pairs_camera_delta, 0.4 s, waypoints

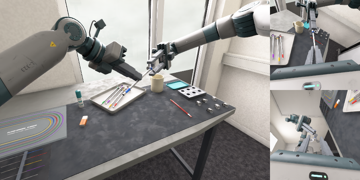R 72 -95 583, -54 52 -66, 21 84 50, 44. L 8 -49 507, 68 34 65, 72 -14 -68, 7. Camera 409, -3 -89 -46

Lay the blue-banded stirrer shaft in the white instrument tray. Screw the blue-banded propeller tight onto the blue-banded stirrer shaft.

R: position x=+0 y=+0 z=-1 rotation rx=-0.3 ry=+0.2 rz=-0.4 grip=+19 | L: position x=+0 y=-1 z=+0 rotation rx=+0.2 ry=+0.1 rz=-0.1 grip=-7
